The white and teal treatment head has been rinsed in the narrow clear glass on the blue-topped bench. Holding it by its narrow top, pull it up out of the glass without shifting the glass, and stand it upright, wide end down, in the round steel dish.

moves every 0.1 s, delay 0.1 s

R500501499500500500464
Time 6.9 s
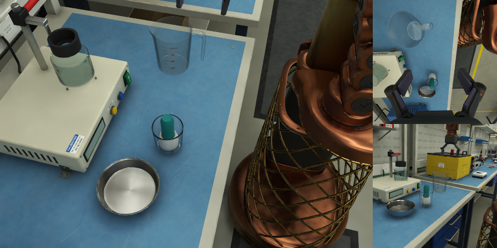C554 R507624422500600500597500475096e563555407

R499502494499503501500
R497503488497508502500
R495505479496512503500
R492508471496514504500
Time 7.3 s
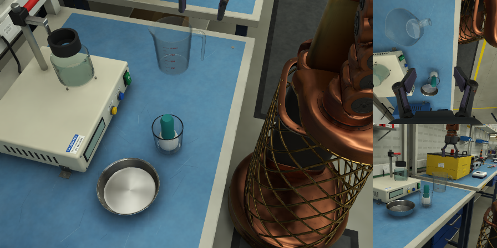C554 R507625419498600497594501467078e564555407

R490510464495514504500
R490512460495515504500
R488513459495516505500
R488514458494517505500
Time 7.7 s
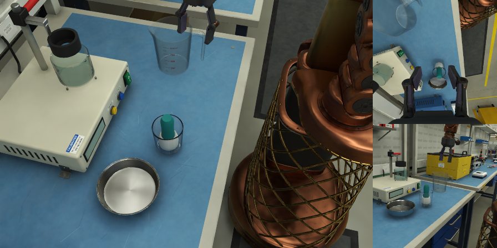C554 R502629403490599492585504447060e565556400

R488516460494517505500e506504488
R488517460494517505500e505505485
R487519463494516505500
R487523465494516505500
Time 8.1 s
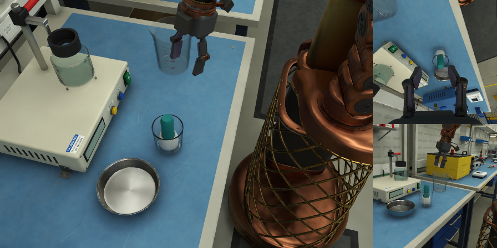C554 R497636386481597487568503427060e565559390

R487525469495515505500
R487525476495514505500
R490523484496512504500
R493518491497509503500
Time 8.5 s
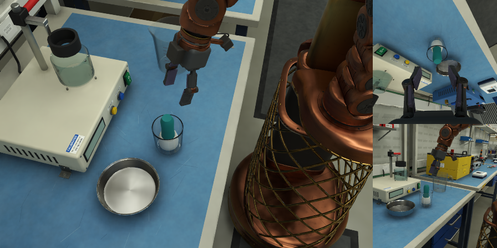C554 R492647375473595485551501414060e564565382

R495510495498506502500
R498505498
hold
hold
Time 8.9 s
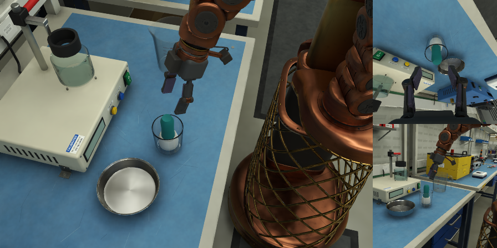C554 R491650373470594485544500410060e563567379

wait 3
R499502499
hold
hold
R499503498
R498511496
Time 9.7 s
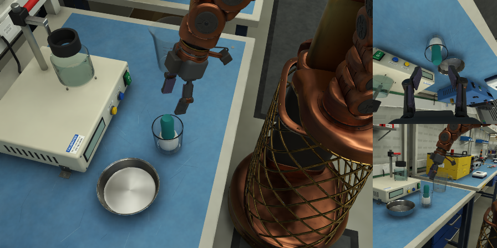C554 R491650373470594485544500410060e563567379

R496521493
R492530491
R490535491
R492530493
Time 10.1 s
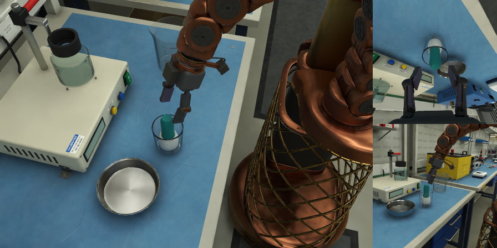C554 R489658371470594485544500410060e559571378

R493519496500500501460
R496509497500500501460
R498504499500500501460
R499502499500500501460
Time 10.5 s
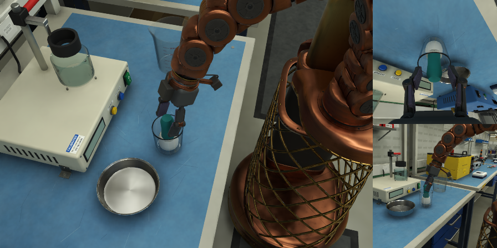C554 R486667369470594485545500410056e554575377

R499501499500500500460
R499501499500500500460
hold
hold
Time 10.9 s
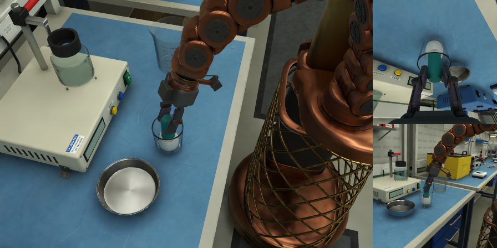C554 R486667369469594484545500411033e554575377

hold
R500491499e508492507
R500480499
R500467499
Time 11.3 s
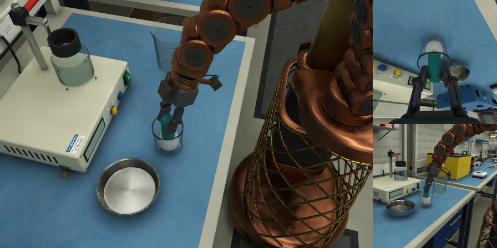C554 R486666369469594484545500411032e554575377

R498457499
R497451497
R493452492
R484467478
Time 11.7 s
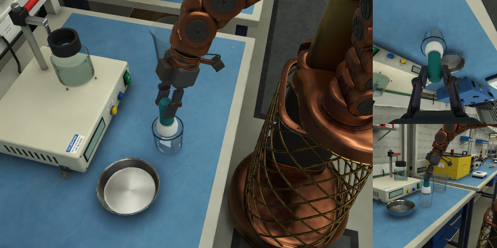C554 R486648368469594485545500411032e559568376

R475483464
R469496456
R468503456499500501500
R468511457
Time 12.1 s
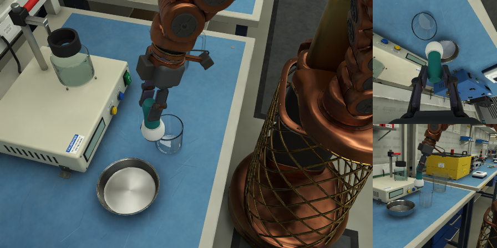C554 R477638355470594486545500411032e552570371

R470519459
R475529466
R482536476
R491533487
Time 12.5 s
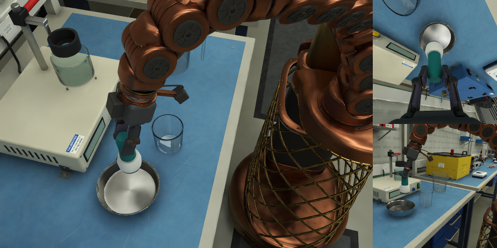C554 R465646339470594485545500411032e538581365

R497523495e505504501
R499512499
R498505500
hold
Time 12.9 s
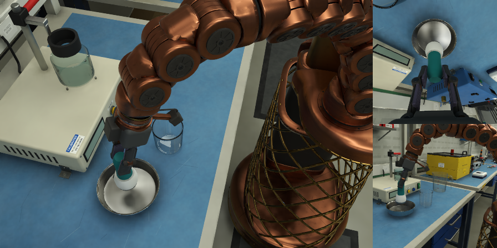C554 R463656336469594485545500411032e536587363

R500501499
R500503499
R499509499
R499517499
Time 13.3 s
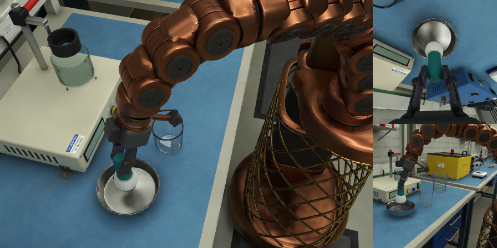C554 R463657335469594484545500411032e536587363

R500522499
R500521499
R499516499
R499511499
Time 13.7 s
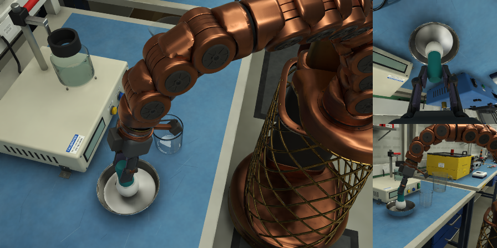C554 R463665335469594484545500411032e535590361

R500506499
hold
hold
R499503499500500500517
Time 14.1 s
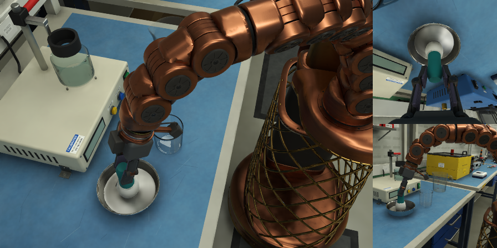C554 R463667335469594484545500411032e535591361

hold
hold
hold
hold
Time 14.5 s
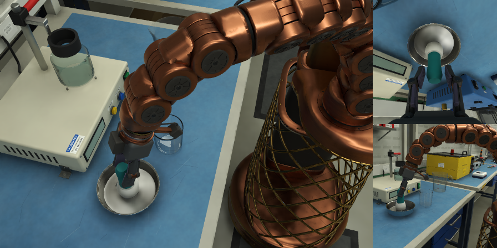C554 R463667335469594484545500411049e535591361

hold
R501497500501500500520
R503490501
R506480502
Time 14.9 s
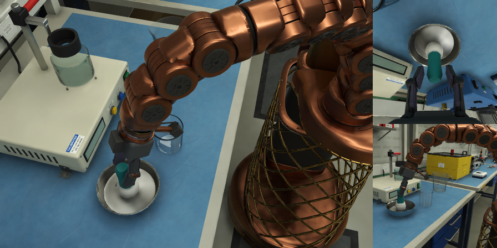C554 R463666336469594485545500411052e535591361

R509471504
R511465505500500499500
R511464505
R509470504
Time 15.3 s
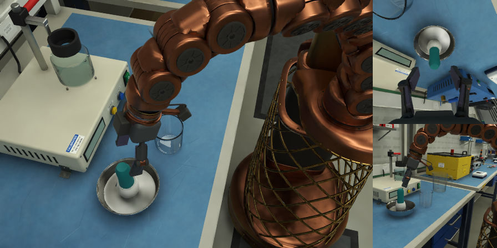C554 R468653338469594484545500411070e541583362

R507478502
R502487501
hold
R499501500
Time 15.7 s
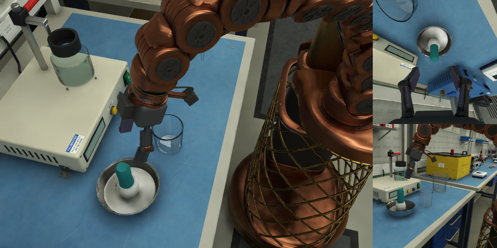C554 R471644339469594484545500411070e545577364

hold
hold
hold
hold
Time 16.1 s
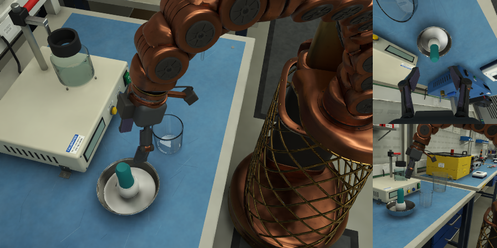C554 R471644339469594485545500411070e544577364

hold
hold
hold
hold
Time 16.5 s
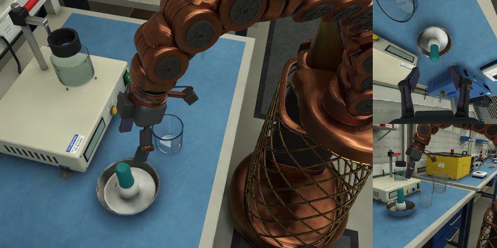C554 R471644339470594485545500411070e544577364

done
